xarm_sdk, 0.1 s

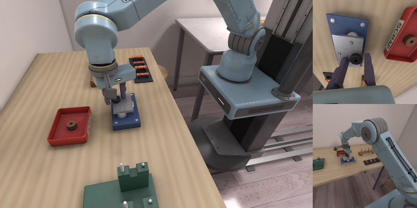R 634 232 64, -1 0 -100, 94 34 -1, 37. Base. Camera 609 643 384, -20 -74 -64, -97 23 4
arm.set_servo_cartesian([634.4, 231.6, 64.1, -179.7, -0.1, 109.6])
arm.set_gripper_position(433)
base.move(0.0, 0.0, 0.0)

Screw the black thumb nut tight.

arm.set_servo_cartesian([628.9, 239.2, 63.9, -179.6, -0.1, 138.5])
